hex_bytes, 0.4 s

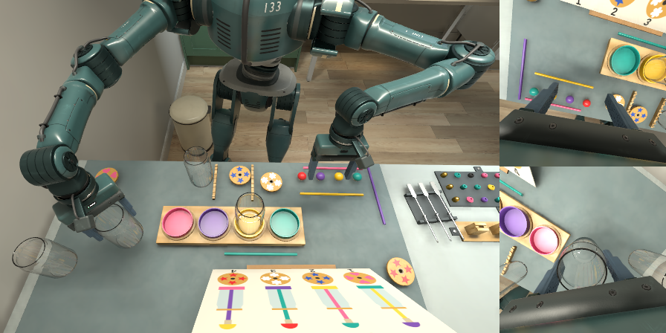R -301 565 200, 12 98 -13, -71 0 -71, 74. L 221 562 334, 1 98 -18, -100 0 -2, 88. Base. Camera 726, 2 84 53, 100 -2 0

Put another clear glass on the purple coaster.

A6748B7908008008006C8800800800800800800340800800800
